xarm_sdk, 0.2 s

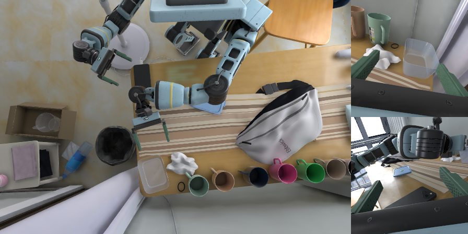R 612 -44 862, -21 98 6, 98 21 -1, 110. L 762 255 858, 55 81 -22, 83 -56 1, 110. Camera 732 340 1861, -11 -8 -99, -63 78 0
right.set_servo_cartesian([611.7, -43.9, 862.2, -6.1, -86.7, -71.7])
right.set_gripper_position(850)
left.set_servo_cartesian([762.2, 254.7, 858.0, 178.6, -77.6, 57.4])
left.set_gripper_position(850)

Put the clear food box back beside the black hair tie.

finish()
